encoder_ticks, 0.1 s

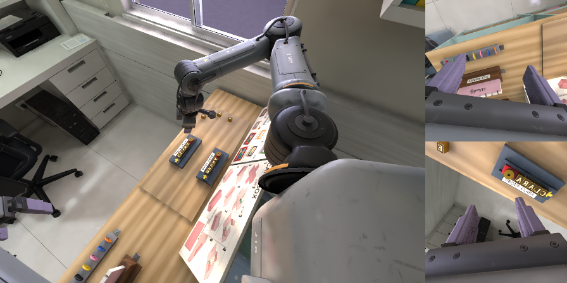R joints 84 94 -97 127 -74 -24 106, 346 -482 188, 24 -19 -95, -23 94 -24, 60. L joints 63 -23 -8 51 1 -115 156, 641 -34 330, 0 -6 -100, -74 -67 4, 94. Torso joints 660. Base. Head -81 60. Camera 170 -66 797, 7 -49 -87, -99 -15 0
3003,3114,949,3497,1209,1775,3258,60,2760,1787,1954,2632,2056,741,3823,94,660,0,0,2048,1121,2733

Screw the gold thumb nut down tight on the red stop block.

3004,3123,954,3508,1213,1765,3239,60,2760,1787,1953,2631,2056,741,3823,94,660,0,0,2048,1121,2733
